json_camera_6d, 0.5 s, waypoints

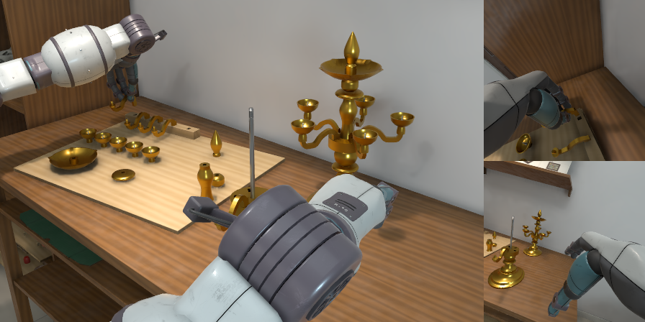R 105 108 675, 5 56 83, 64 -66 40, 119, tips 21 -14 152, 30 130 154, 6 130 155. L -351 -202 1768, 8 83 55, 81 26 -52, 3, tips 21 -46 153, 33 -69 154, 9 -70 154. Base. Camera 664, -3 -91 -42
{"right": {"position": [0.105, 0.108, 0.675], "rotation": [-0.770, -0.505, 0.390, 0.636, -0.660, 0.401], "gripper": 0.119, "thumb": [0.021, -0.014, 0.152], "index": [0.030, 0.130, 0.154], "middle": [0.006, 0.130, 0.155]}, "left": {"position": [-0.351, -0.202, 1.768], "rotation": [0.574, -0.491, 0.655, 0.815, 0.263, -0.517], "gripper": 0.003, "thumb": [0.021, -0.046, 0.153], "index": [0.033, -0.069, 0.154], "middle": [0.009, -0.070, 0.154]}, "base": [0.000, 0.000, 0.000]}

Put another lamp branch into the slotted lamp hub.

{"right": {"position": [0.105, 0.108, 0.675], "rotation": [-0.770, -0.505, 0.390, 0.636, -0.660, 0.400], "gripper": 0.119, "thumb": [0.021, -0.014, 0.152], "index": [0.030, 0.130, 0.154], "middle": [0.006, 0.130, 0.155]}, "left": {"position": [-0.279, -0.190, 1.644], "rotation": [0.918, -0.304, 0.254, 0.369, 0.425, -0.827], "gripper": 0.000, "thumb": [0.023, -0.061, 0.148], "index": [0.032, -0.062, 0.152], "middle": [0.009, -0.064, 0.152]}, "base": [0.000, 0.000, 0.000]}
